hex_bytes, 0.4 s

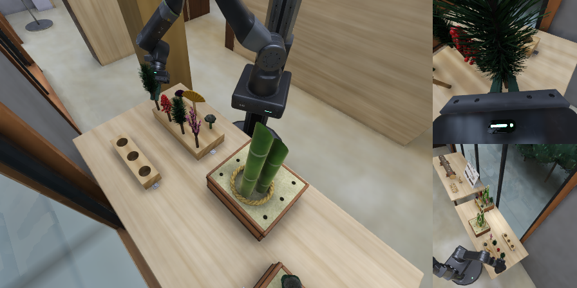R -282 600 683, -10 59 -80, -99 0 13, 11. Camera 736, 0 82 58, 100 0 0

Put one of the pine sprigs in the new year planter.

C2A75184F70084A895FFE
